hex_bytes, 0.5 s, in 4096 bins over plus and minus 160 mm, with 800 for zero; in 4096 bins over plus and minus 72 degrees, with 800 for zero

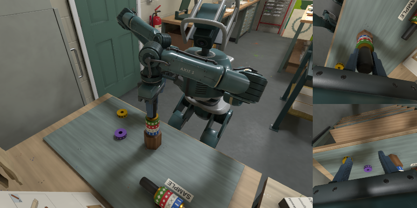R -7 442 691, -15 97 -21, 81 0 -59, 66. L -13 404 478, 0 100 0, -38 0 -92, 31. Base. Camera 1456, 0 62 79, 100 0 0

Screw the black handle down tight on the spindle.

80080080080080080066D8027F58027FB809EA0CD9800800800
